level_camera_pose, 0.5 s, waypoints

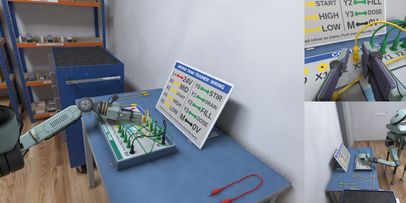R -43 473 828, 97 23 12, 12 1 -99, 25. Base. Camera 560, 3 43 90, 100 -6 0
R489618457597523512512501401025 B500500500

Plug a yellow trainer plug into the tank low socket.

R483612457575564514493530405025
